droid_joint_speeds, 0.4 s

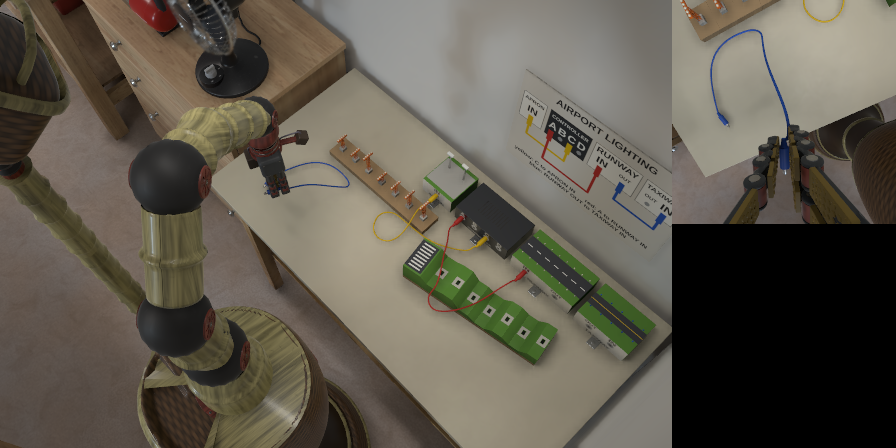R joints -42 -4 35 107 0 41 -119, 367 300 215, 1 1 -100, -33 -94 -2, 10. Torso joints 247. Base. Camera 59 -480 1571, 23 40 -89, 78 -62 -8

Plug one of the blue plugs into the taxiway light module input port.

[0.57, -0.42, 0.00, 0.43, 0.00, -0.01, 0.44, 1.00, 0.000, 0.000, 0.000, 0.000]
